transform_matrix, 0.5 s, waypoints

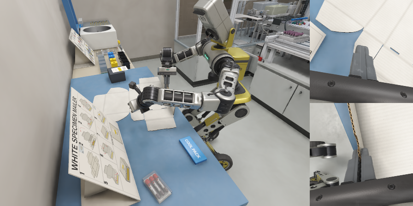R 374 114 843, 3 42 -91, 98 14 10, 3. L 543 377 884, 38 -58 -72, -83 -55 0, 0. Base. Camera 440 1047 1399, 1 -81 -59, -100 1 -3
right matrix: -0.174 0.984 0.034 0.374 0.896 0.144 0.420 0.114 0.409 0.103 -0.907 0.843; gripper: 0.003
left matrix: 0.400 -0.833 0.383 0.543 -0.598 -0.554 -0.579 0.377 0.695 0.002 -0.719 0.884; gripper: 0.000
base: 0.000 0.000 0.000

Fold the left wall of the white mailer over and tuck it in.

right matrix: -0.071 0.946 -0.316 0.377 0.920 0.185 0.346 0.094 0.386 -0.266 -0.883 0.840; gripper: 0.000
left matrix: 0.400 -0.833 0.383 0.543 -0.598 -0.554 -0.579 0.377 0.694 0.003 -0.720 0.884
